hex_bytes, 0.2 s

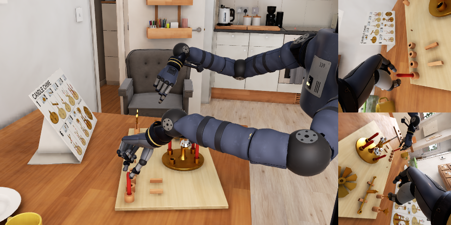R -27 406 1256, -43 90 -2, -10 -7 -99, 19, tips 15 23 124, 15 70 126, 6 43 74, -10 40 66, -21 39 60. L -110 479 812, -43 88 -20, 54 7 -84, 13, tips 15 -27 125, 15 -66 126, 7 -43 74, -10 -40 66, -21 -39 60. Base. Camera 592, 0 35 94, 100 -1 0

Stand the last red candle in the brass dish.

800800800800800800CD280080080080080080080080080080080080080080080083880887B800800800E617FF7F380080080E800800800800800800800800800800800800800
